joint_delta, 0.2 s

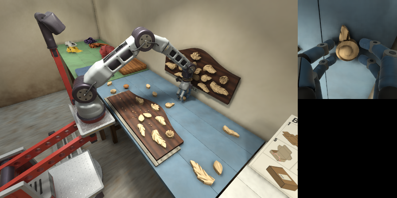R joints 17 49 79 0 51 -23, 944 -195 23, 2 0 -100, 99 11 2, 46, tips 18 -31 147, 18 31 146, -18 31 147, -18 -31 146. Torso joints 348. Base. Camera 203 -753 669, 47 64 -60, 81 -58 1

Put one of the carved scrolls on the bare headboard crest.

R500502501500497500484t500509500i500491500m500490500r500510500 B500500500
